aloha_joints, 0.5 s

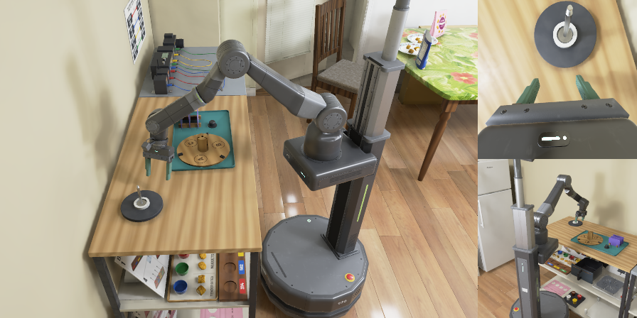R joints 13 62 59 21 53 104, 706 -142 82, 20 25 -95, 78 -62 0, 74. Torso joints 539. Base. Camera 834 1045 1089, -29 -72 -63, -93 37 0
[0.222, 1.088, 1.023, 0.373, 0.918, 1.807, 0.67, 0.539, 0.000, 0.000, 0.000]

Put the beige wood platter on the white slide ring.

[0.341, 0.966, 1.246, 0.230, 0.887, 1.707, 0.67, 0.539, 0.000, 0.000, 0.000]
